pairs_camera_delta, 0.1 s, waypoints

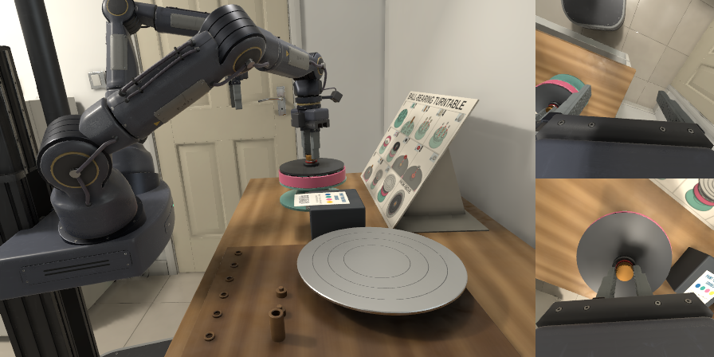R 118 -68 915, 8 96 27, 48 20 -86, 28. L -101 -238 1084, 8 96 28, -20 -25 95, 110. Base. Camera 329, -8 -96 -28

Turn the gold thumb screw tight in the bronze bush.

R: position x=+0 y=+0 z=+1 rotation rx=+1.9 ry=+22.4 rz=+6.5 grip=-28 | L: position x=+0 y=+0 z=+0 rotation rx=+0.0 ry=+0.0 rz=-0.1 | base forward=+0 left=+0 turn_left=+0.0
